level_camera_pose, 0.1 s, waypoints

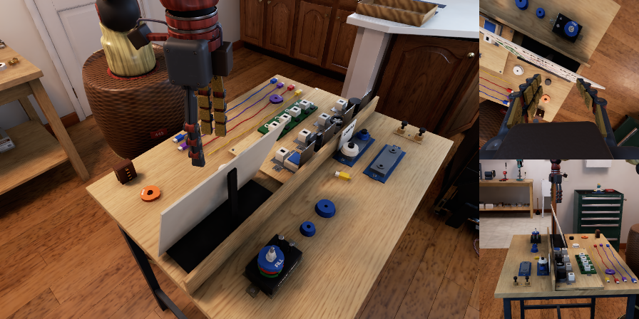R -59 311 381, 0 100 -1, -23 0 -97, 72. Base. Camera 612, -1 68 73, 100 1 0
R485578345500600499477500403072 B500500500

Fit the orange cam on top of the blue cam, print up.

R466590360500600501439500421072
